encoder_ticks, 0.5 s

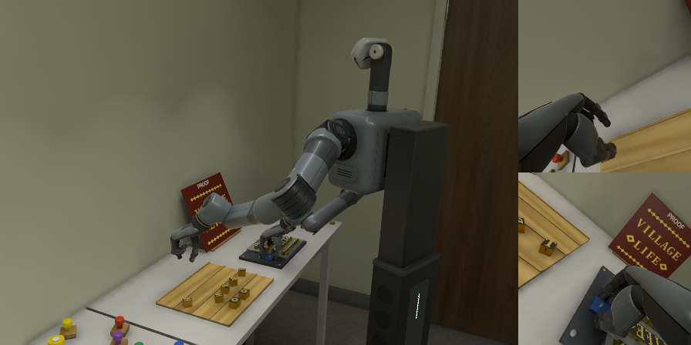R joints 34 12 -92 90 -6 -68 83, 367 155 828, 1 -1 -100, 92 39 0, 21, tips 16 27 123, 25 65 125, 6 66 124, -14 43 56. L joints -44 63 5 118 14 -45 73, 366 530 934, 3 1 -100, -79 -61 -4, 16, tips 16 -24 123, 25 -68 125, 6 -44 75, -13 -40 66. Torso joints 789. Base. Camera -854 1256 1613, 73 -62 -27, -64 -77 2
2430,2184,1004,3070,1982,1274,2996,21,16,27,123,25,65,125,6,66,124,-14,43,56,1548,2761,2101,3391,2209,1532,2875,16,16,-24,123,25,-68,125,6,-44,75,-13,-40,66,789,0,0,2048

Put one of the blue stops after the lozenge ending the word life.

2430,2183,1004,3069,1982,1274,2996,30,16,22,124,25,69,125,6,69,124,-13,43,56,1548,2761,2100,3391,2209,1532,2875,16,16,-24,123,25,-69,125,6,-44,74,-13,-40,66,789,0,0,2048
